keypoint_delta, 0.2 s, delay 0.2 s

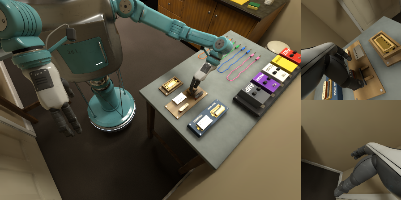R -204 351 180, 0 100 0, 36 0 -93, 96, tips 15 -12 123, 21 106 124, 4 106 125. L 243 621 478, -1 100 0, 65 0 76, 46, tips 15 -5 124, 15 -89 126, 6 -44 74. Base. Camera 700, 0 85 53, 100 -1 0

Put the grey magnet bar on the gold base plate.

R500500500 L503518500511501497492501503t500501500i500500500m500499500
